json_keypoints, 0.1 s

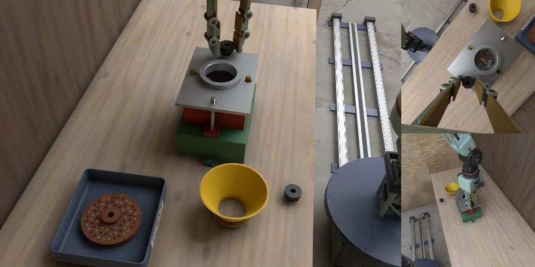R 639 188 1011, 0 0 -100, 85 52 0, 44. Camera 543 1009 1555, 13 -69 -72, -98 -19 1
{"arm": {"points": [639.6, 188.1, 1131.2, 612.0, 171.3, 1011.2, 666.8, 205.1, 1011.2]}}

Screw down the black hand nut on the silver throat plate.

{"arm": {"points": [639.6, 188.1, 1131.2, 619.2, 163.0, 1011.2, 659.6, 213.2, 1011.2]}}
